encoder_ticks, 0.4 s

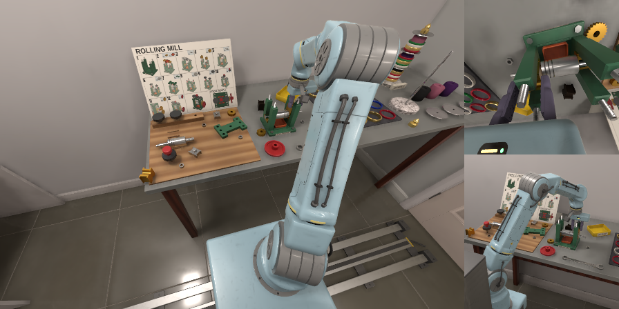R joints 29 29 6 87 -24 76 -43, 551 -224 120, 0 0 -100, 0 100 0, 36. Torso joints 374. Base. Camera 14 166 556, 61 -16 -78, -25 -97 0
2374,2383,2119,3036,1769,2907,1560,36,374,0,0,2048

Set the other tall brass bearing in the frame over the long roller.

2370,2356,2114,2947,1723,3053,1499,36,374,0,0,2048
